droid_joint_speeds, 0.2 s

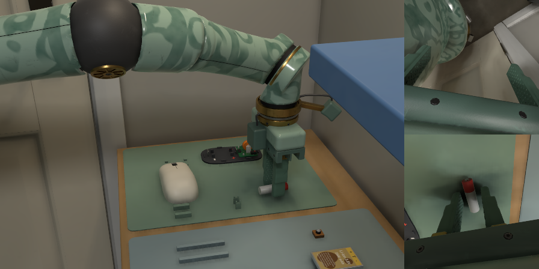R joints -27 106 8 57 145 -80 48, 421 -704 800, 0 1 -100, -84 -54 0, 27. L joints -61 10 -4 122 8 -47 7, 18 252 527, 7 0 -100, 32 95 2, 110. Torso joints 181. Camera -280 -809 1256, 84 28 -46, 30 -95 -2

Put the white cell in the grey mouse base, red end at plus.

[-0.04, 0.01, 0.02, -0.01, 0.01, 0.02, -0.01, 0.75, 0.00, 0.00, 0.00, 0.00, 0.00, 0.00, 0.00, 0.00, 0.000]
